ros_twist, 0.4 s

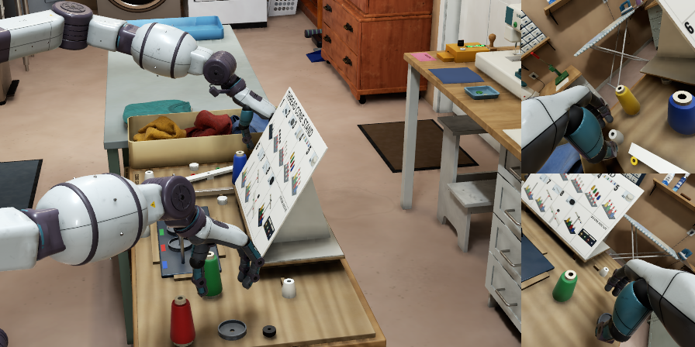R 685 -354 104, -1 0 -100, 96 27 -1, 70, tips 21 13 153, 34 103 155, 9 103 155. L 879 418 78, 0 0 -100, -95 30 0, 39, tips 21 -28 153, 33 -88 155, 9 -88 154. Base. Camera 563 -1747 971, 13 90 -41, 99 -15 -2

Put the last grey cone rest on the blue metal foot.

right_twist: {linear: {x: 0.015, y: -0.086, z: -0.094}, angular: {x: 0.00, y: -0.01, z: 0.16}}
right_gripper: {position: 0.070}
right_thumb: {thumb_x: 0.000, thumb_y: 0.000, thumb_z: 0.000}
right_index: {index_x: 0.000, index_y: 0.000, index_z: 0.000}
right_middle: {middle_x: 0.000, middle_y: 0.000, middle_z: 0.000}
left_twist: {linear: {x: 0.000, y: 0.000, z: 0.000}, angular: {x: 0.00, y: 0.00, z: 0.00}}
left_gripper: {position: 0.039}
left_thumb: {thumb_x: 0.000, thumb_y: 0.000, thumb_z: 0.000}
left_index: {index_x: 0.000, index_y: 0.000, index_z: 0.000}
left_middle: {middle_x: 0.000, middle_y: 0.000, middle_z: 0.000}
cmd_vel: {linear: {x: 0.000, y: 0.000}, angular: {z: 0.000}}
